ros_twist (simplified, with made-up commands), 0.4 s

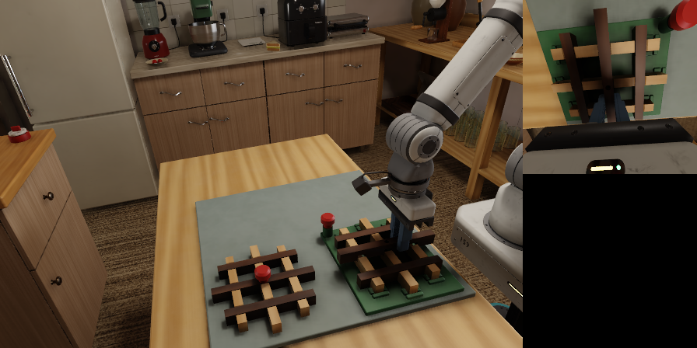R 403 32 56, 0 1 -100, 0 -100 -1, 15. Base. Camera 744 516 554, -14 -85 -51, -97 21 -9

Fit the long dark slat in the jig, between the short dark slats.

twist: {linear: {x: -0.001, y: 0.000, z: -0.033}, angular: {x: -0.01, y: 0.00, z: 0.01}}
gripper: {position: 0.000}
cmd_vel: {linear: {x: 0.000, y: 0.000}, angular: {z: 0.000}}
